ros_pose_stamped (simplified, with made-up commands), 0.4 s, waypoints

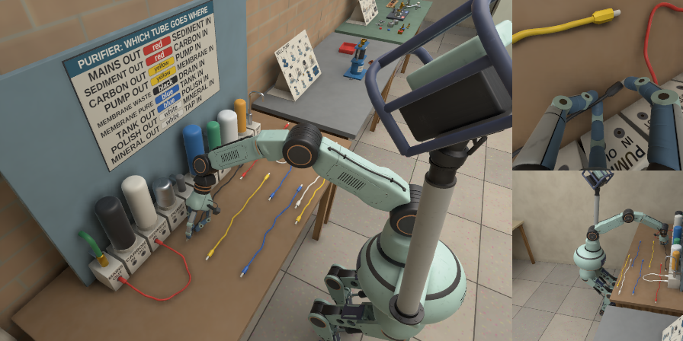R 597 264 828, -1 45 -89, 69 65 32, 31, tips 0 -8 146, 45 27 148, -9 5 147. Base. Camera 48 754 1766, 37 -63 -68, -86 -51 0
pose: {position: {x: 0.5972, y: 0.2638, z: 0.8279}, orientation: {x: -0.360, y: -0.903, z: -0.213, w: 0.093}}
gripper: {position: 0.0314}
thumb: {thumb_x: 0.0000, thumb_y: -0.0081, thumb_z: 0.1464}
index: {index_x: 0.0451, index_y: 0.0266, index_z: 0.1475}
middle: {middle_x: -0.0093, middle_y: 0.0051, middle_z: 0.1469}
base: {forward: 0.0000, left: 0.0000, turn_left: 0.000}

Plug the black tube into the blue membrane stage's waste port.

pose: {position: {x: 0.5980, y: 0.2615, z: 0.8401}, orientation: {x: -0.320, y: -0.848, z: -0.393, w: 0.152}}
gripper: {position: 0.0161}
thumb: {thumb_x: 0.0000, thumb_y: -0.0067, thumb_z: 0.1461}
index: {index_x: 0.0456, index_y: 0.0265, index_z: 0.1472}
middle: {middle_x: -0.0051, middle_y: 0.0030, middle_z: 0.1450}
base: {forward: 0.0001, left: 0.0001, turn_left: 0.000}
